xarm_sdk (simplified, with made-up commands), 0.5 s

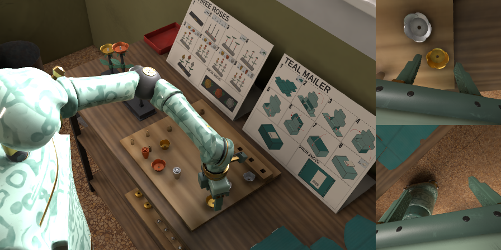R 521 -355 226, 0 0 -100, 0 -100 0, 110. L 501 133 52, 0 0 -100, 11 -99 0, 63. Base. Camera 312 -566 1127, 11 67 -73, 99 -17 -1
right.set_servo_cartesian([521.2, -355.4, 225.5, -180.0, 0.1, 0.0])
right.set_gripper_position(850)
left.set_servo_cartesian([500.7, 132.5, 52.4, -179.9, 0.0, 6.5])
left.set_gripper_position(490)
base.move(0.0, 0.0, 0.0)

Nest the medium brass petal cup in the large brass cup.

right.set_servo_cartesian([521.3, -355.4, 225.5, -180.0, 0.0, 0.0])
left.set_servo_cartesian([501.8, 134.3, 35.5, -179.9, -0.1, 6.8])
base.move(-0.1, -0.3, 0.0)
